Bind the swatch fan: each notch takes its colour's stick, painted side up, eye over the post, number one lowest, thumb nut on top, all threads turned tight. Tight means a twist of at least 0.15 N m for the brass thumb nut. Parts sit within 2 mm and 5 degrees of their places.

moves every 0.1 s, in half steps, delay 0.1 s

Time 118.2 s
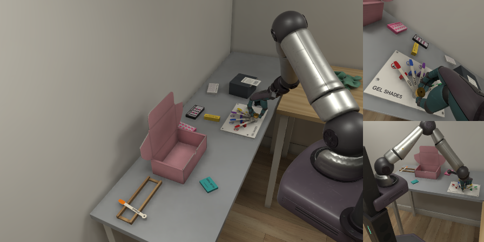C536 R578696527497600499427498568018t515528624i524562625m507559624r490543556l478542551e577574465

R502498491498648498500i498490497m499496498e381490431
R502498491498648498500
R500498492500650500500
R498498492502650498500
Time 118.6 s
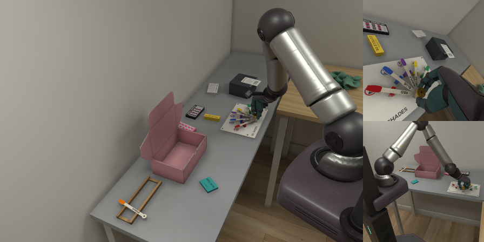C536 R578696526497600500497500600018t515528624i524562625m506560624r490543556l478542551e562570456

R498498492502648498500
R497498493502648498500e411570462
R495498495500648500500e444574493
R495498495500648500500
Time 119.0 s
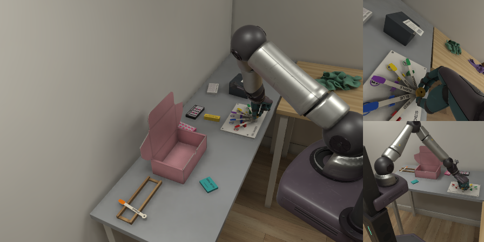C536 R578696525498600503570499572017t515528624i524562625m506560624r490543556l478542551e543579446

R495498497500648498500
R495498497500648498500
R496498499498648498500
R496498499498646500500
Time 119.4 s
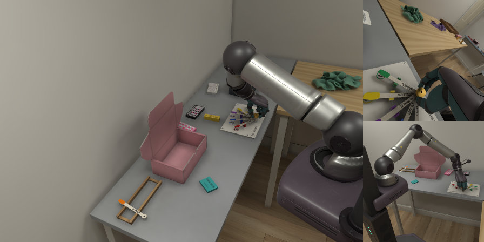C536 R578696525501600504600499500017t515529624i524562625m506560624r490543556l478542551e540591450

R498498500498644500500
R498498500498638500500
R498498500498614500500i498487495m500494498
R500498500498584502500
